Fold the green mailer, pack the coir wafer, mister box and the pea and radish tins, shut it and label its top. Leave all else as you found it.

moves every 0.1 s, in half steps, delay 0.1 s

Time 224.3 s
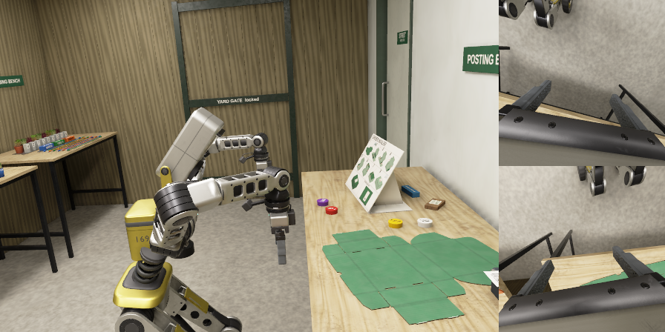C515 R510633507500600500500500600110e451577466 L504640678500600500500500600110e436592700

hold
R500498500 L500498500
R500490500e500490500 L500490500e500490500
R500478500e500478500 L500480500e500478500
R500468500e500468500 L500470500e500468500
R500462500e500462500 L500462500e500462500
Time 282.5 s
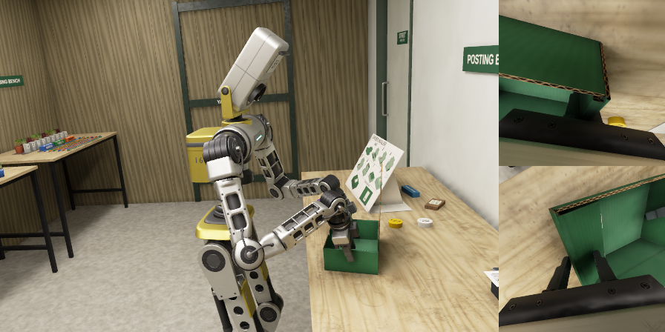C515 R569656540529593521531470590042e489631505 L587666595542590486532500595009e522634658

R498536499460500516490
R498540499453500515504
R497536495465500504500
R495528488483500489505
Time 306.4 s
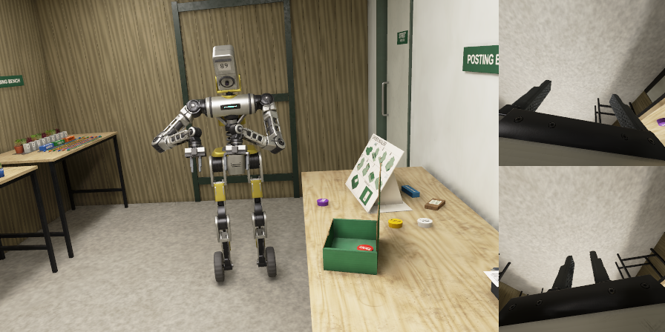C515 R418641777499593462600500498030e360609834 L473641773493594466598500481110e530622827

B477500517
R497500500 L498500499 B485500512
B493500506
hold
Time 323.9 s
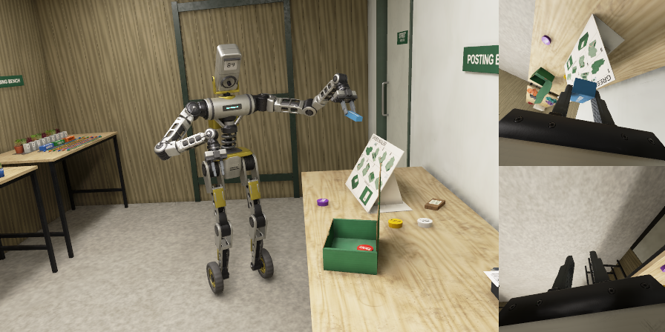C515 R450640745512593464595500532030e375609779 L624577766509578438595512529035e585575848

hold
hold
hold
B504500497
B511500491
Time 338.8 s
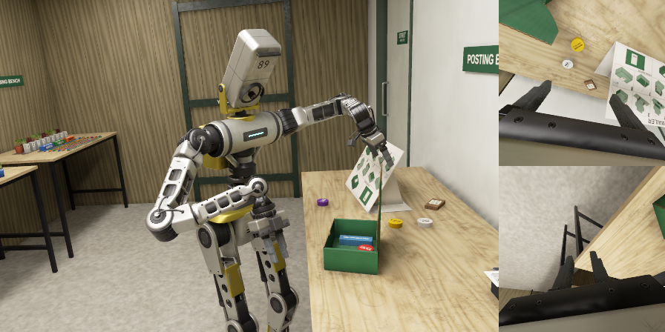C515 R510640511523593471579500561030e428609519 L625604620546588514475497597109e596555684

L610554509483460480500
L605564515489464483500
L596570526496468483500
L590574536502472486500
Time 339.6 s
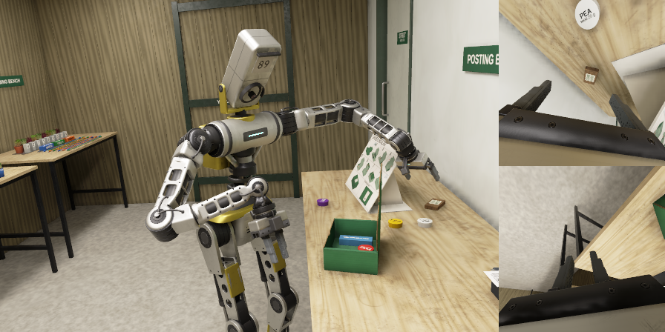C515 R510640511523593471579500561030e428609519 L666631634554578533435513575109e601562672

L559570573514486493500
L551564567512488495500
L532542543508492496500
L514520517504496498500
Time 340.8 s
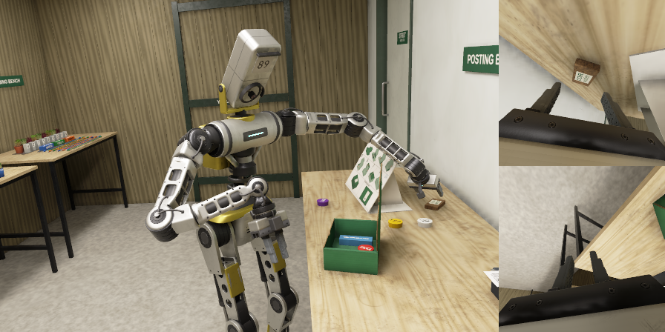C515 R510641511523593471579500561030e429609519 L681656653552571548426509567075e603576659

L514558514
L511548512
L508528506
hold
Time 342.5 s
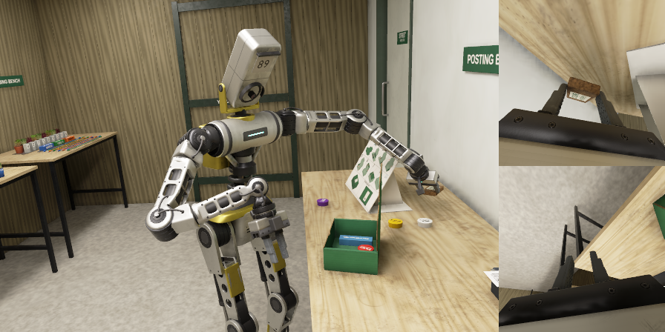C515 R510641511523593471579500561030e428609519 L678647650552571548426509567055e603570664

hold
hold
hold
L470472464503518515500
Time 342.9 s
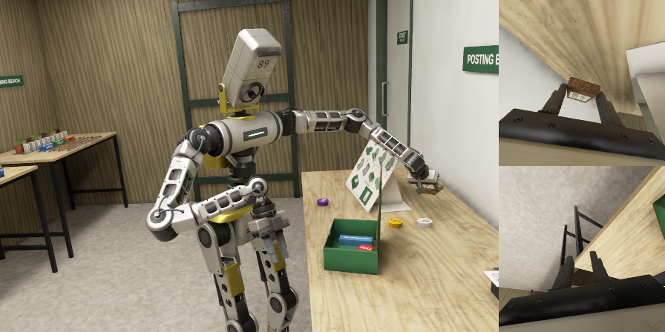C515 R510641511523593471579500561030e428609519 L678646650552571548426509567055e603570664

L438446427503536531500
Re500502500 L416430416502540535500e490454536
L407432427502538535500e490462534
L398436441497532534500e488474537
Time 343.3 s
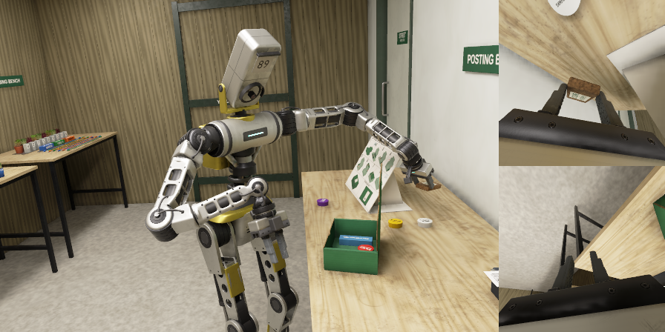C515 R510641511523593471579500561030e428609519 L662633635546581536447493584055e601561672

L391438453494526532500e485482540
L383440465494522526500e481484544
L380444472491516524500
L377450475489512522500
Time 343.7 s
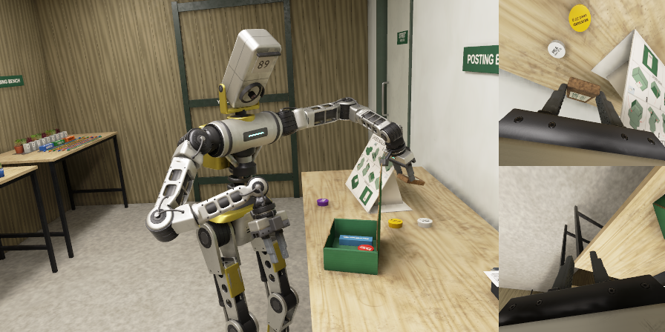C515 R510641511523593471579500561030e429609519 L638621627534591525463488592055e598558681

L379452477489508519500
L377458475489506517500
L380462472489506517500
L382468466488504514500
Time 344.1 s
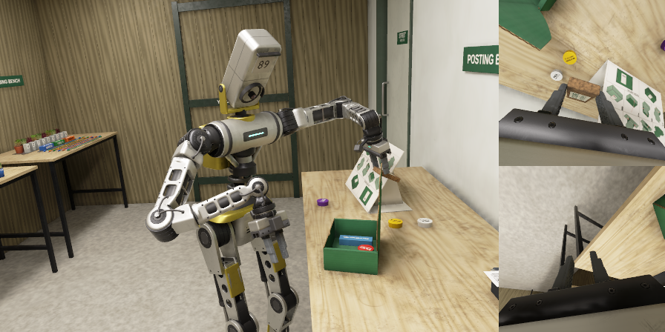C515 R510640511523593471579500561030e429609519 L612611622524596515470492595055e596558685

L385476456488504511500e510478479
L390484444487506510500e516470459
L396492434488508508500e523468438
L405504423489512504500e526464413
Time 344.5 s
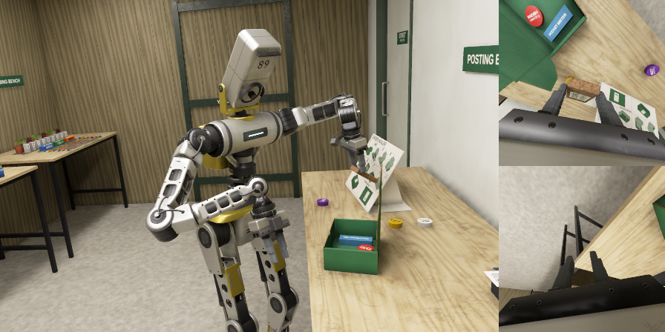C515 R510640511523593470579500561030e429609519 L589608611518598506475499597055e599553677

L417516412492516501500
L430528402494520498500
L443538397495524496500
L455548395495530493500
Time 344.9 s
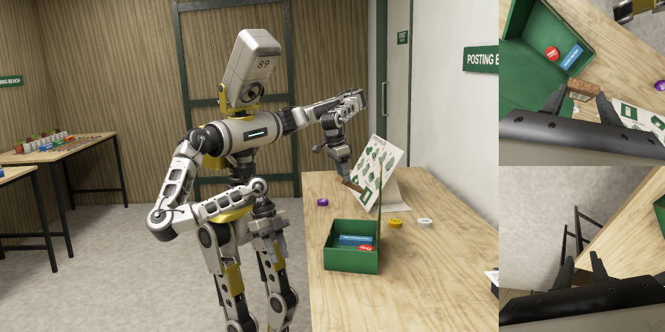C515 R510641511523593470579500561030e429609519 L574613591520598499489503599055e603547651

L467554394498532490500
L474562394500536487500e479516373
L478568393502540486500e471520382
L482572394502542486500
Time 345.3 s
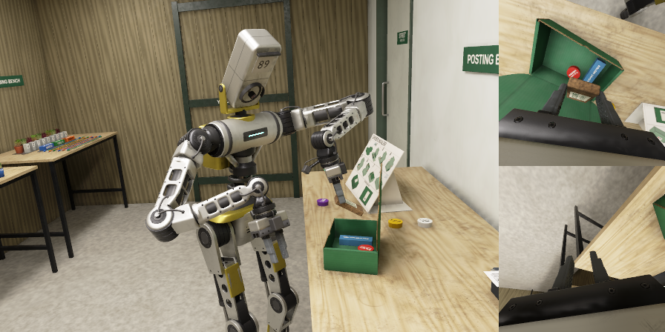C515 R510641511523593471579500561030e429609519 L568626569528596493515503599055e598551624

L487572400503540487500
L493570437502526491500
L499568473
L501566493
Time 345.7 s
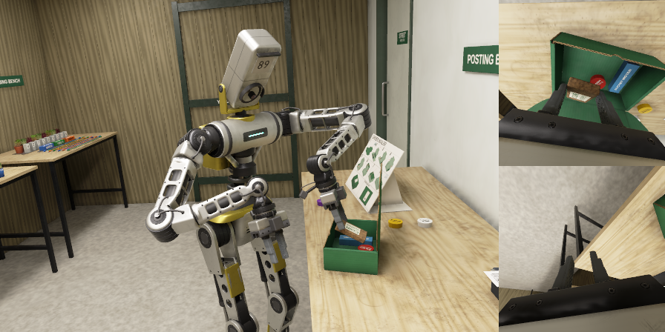C515 R510640511523593471579500561030e429609519 L566641555532594489534499594055e593560610

L501564496e494532485
L501564496
L501564496
L500562497
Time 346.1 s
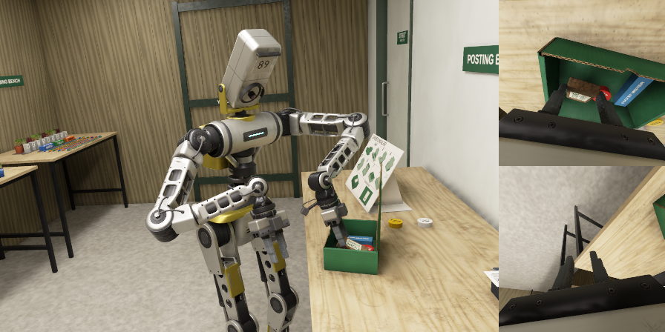C515 R510640511523593471579500561030e429609519 L566655554532594489534500594055e591568607

L501558498
L501548498
L500536497
L501520498
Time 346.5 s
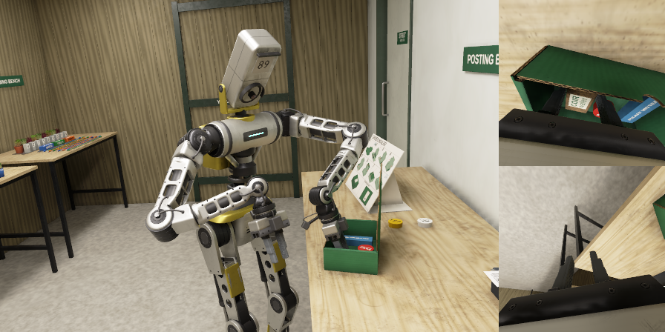C515 R510640511523593471579500561030e429609519 L566665554532594489534500594055e589575606

L500506500500502500510
L500500500500500500506
L500500500500500500500
Le498494496
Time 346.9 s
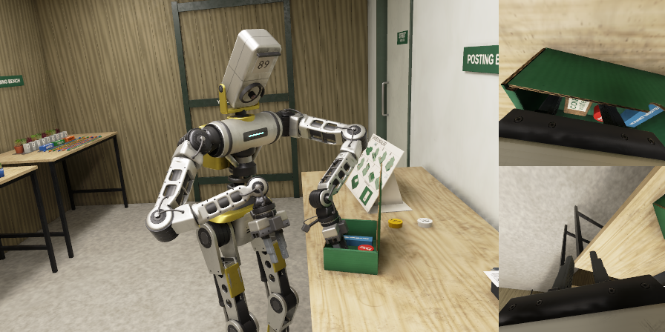C515 R510641511523593471579500561030e429609519 L566666554532594488534500594061e589576606

hold
hold
hold
L499450502
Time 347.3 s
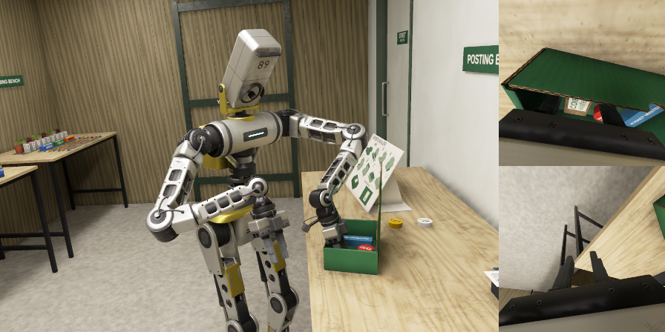C515 R510641511523593471579500561030e429609519 L566666554532594488534500594061e589575606

L498402506
L499380507e522424521
L501382511500498500500e516422524
L513384516494494500500e521424541
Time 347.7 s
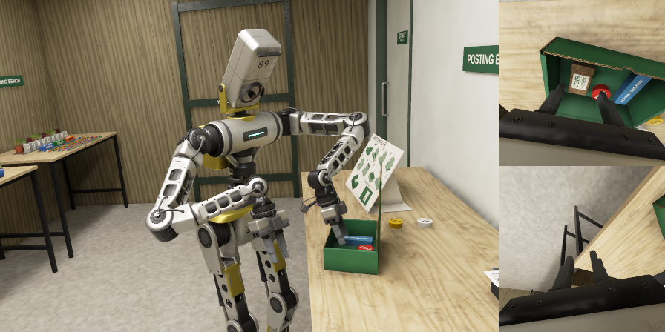C515 R510640511523593471579500561030e428609519 L566643555532594488534501594061e593561610

L526390525489492504500
L535392530486490504500
L540394531486488504509
L541396532486488504500e519454589
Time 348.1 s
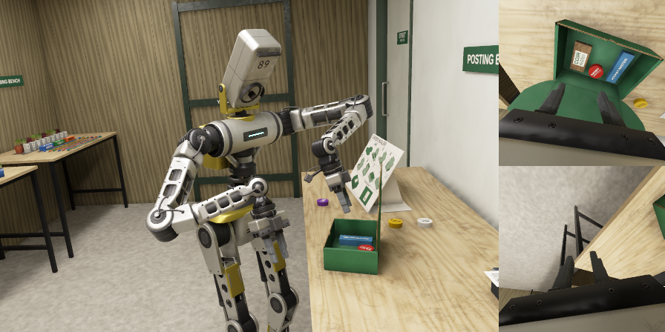C515 R510640511523593471579500561030e429609519 L573619561530593481527511596068e599549626

L544398534486488507517e512458594
L549402538488488508500
L553408542491488508519
L564420548498486509500
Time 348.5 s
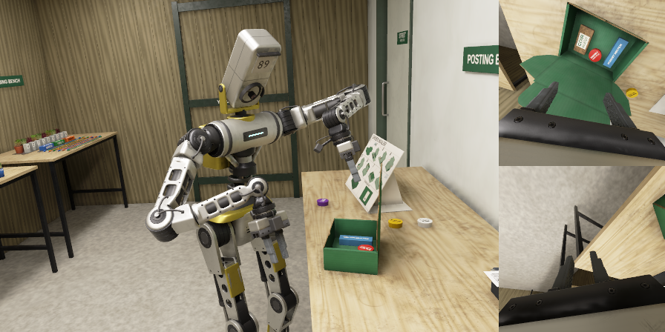C515 R510641511523593471579500561030e428609519 L583598569527593475518521596104e601542647

L574434555503486513506
L585458561510486513500
L592482567517486514500e496510551
L595504567518486513500e497512541
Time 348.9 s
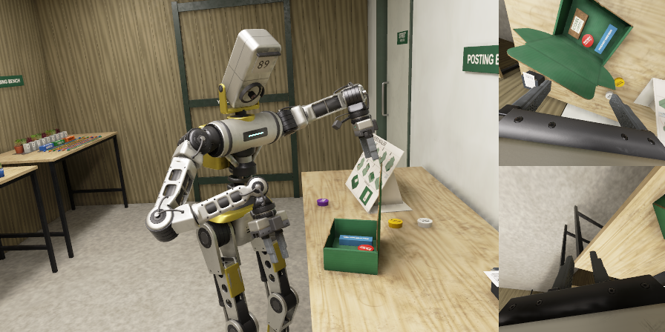C515 R510640511523593471579500561030e428609519 L601588582520597484506516599110e601544662

L595520564517486511500e499518533
L593536563516486509500e501524524
L592548559516486506500e501524517
L586560554513484503500e502522510
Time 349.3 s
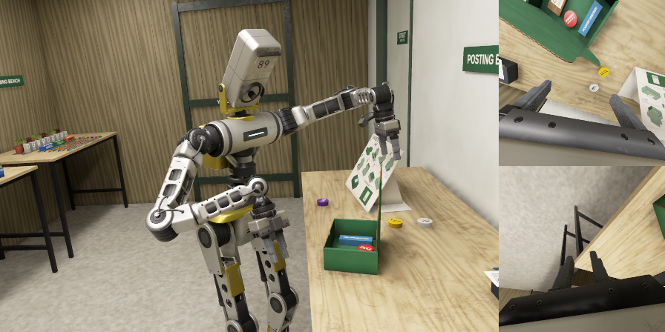C515 R510641511523593471579500561030e428609519 L621595595514599497495504600110e601548667

L581568550509482502500e502524510
L578578544506482500500e503526505
L572586539504482498500e503526503
L565592534503482497500e506528492
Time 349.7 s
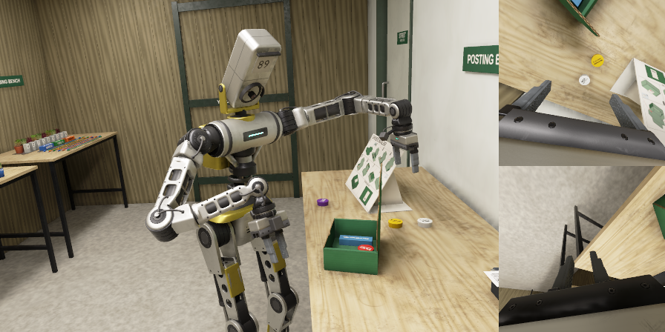C515 R510641511523593471579500561030e428609519 L638611604513599504482499598110e602554668

L560596532501482496500e506526490
L556598529501482496500e506532487
L555598525500482494500e507532480
L549598523498482496500
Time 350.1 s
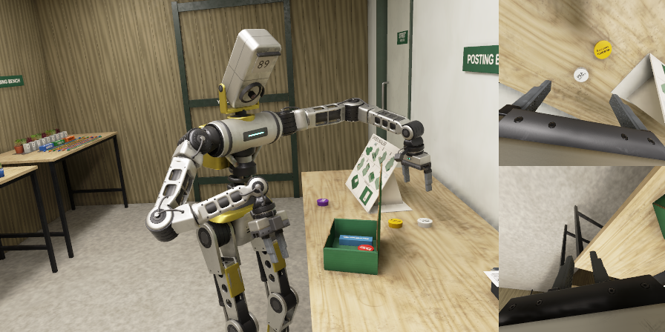C515 R510640511523593471579500561030e428609519 L651632611514599507468498595110e603560665

L541590519498484496500
L528558510498490496500
L513524503
L503506500498498499500
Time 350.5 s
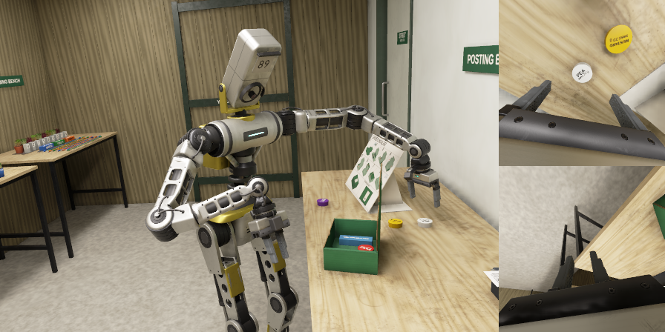C515 R510641511523593471579500561030e428609519 L657646614516598507461500592110e604566660

L500502500
hold
hold
L498532499500500500474
L498564499500500500472
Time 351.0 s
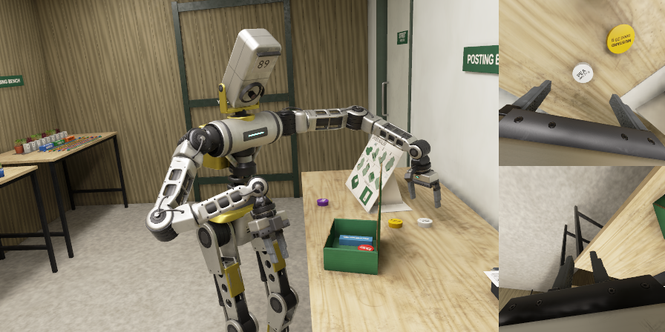C515 R510640511523593471579500561030e428609519 L657646614516598507460500592110e604567660

L500580500
L502576501
L502566501
L504552501
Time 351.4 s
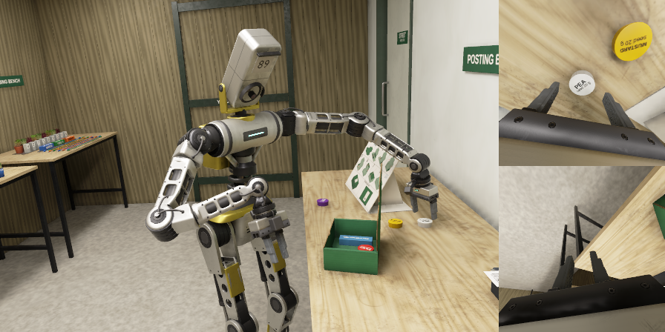C515 R510640511523593471579500561030e428609519 L657663614516599507460500592082e604575654

L504530501
hold
hold
L500498500500500500469
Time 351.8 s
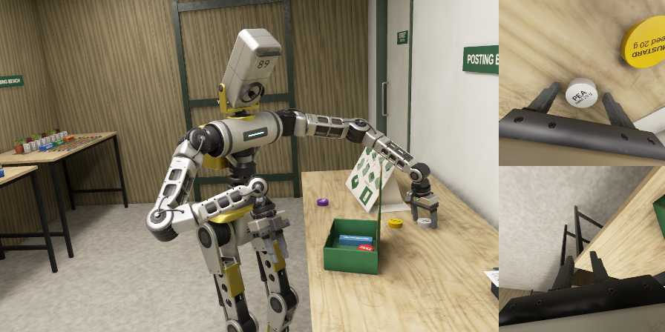C515 R510640511523593471579500561030e428609519 L658668614516599507460500592082e603578652

L500500500
hold
hold
L498496499e503490497
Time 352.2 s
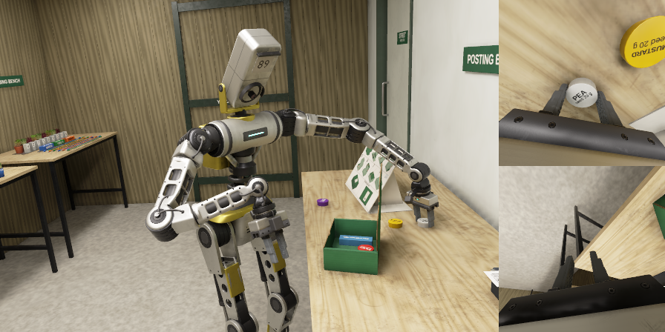C515 R510641511523593471579500561030e428609519 L658668614516599507460500592053e603578652

L498472499500500500497
L497444497
L496430499
L494430498
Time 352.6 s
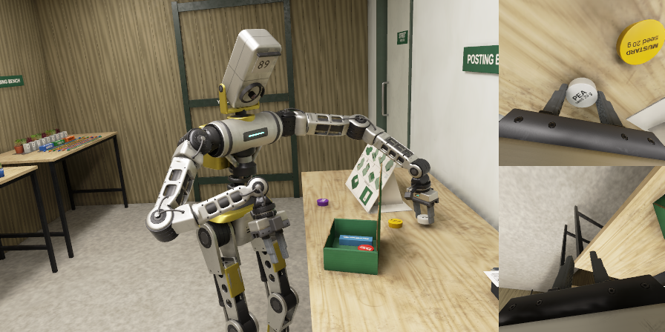C515 R510640511523593471579500561030e429609519 L657660614516598507460500592053e604571656

L494434498
L497440497
L498460499
L498482499
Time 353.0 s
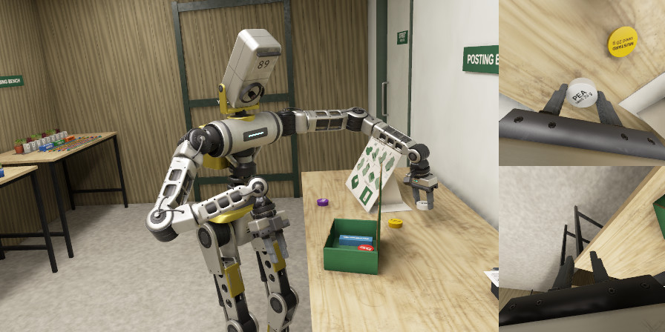C515 R510640511523593471579500561030e429609519 L656647613516598506460501592053e604566661

hold
hold
hold
L455472507498506512500
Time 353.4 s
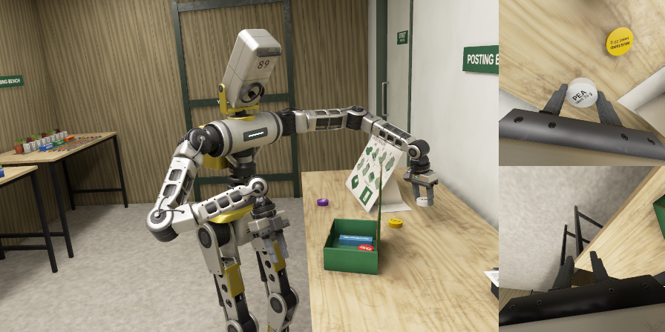C515 R510640511523593471579500561030e429609519 L656646613516598507460500592053e604566661

Re500500500 L408444517495514525500e486470567
L387432528495518527500
L387440535498522522500
L387450538498526514500
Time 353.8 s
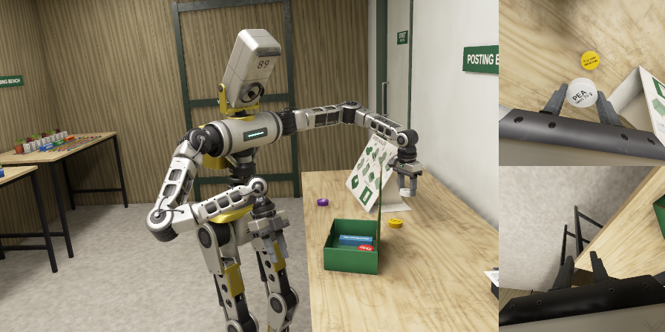C515 R510641511523593471579500561030e429609519 L635633619501600503472497596053e599561677

L385456537502530507500
L383464522504534498500
L382472500504538493500
L389482470503538490500
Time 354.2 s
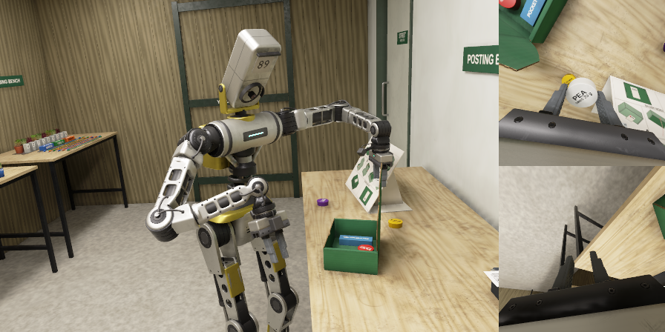C515 R510640511523593471579500561030e429609519 L611626623502600505497496600053e593563691

L397490442503534487500
L409498418502532486500e542474415
L419506403500528487500
L431514392499522489500
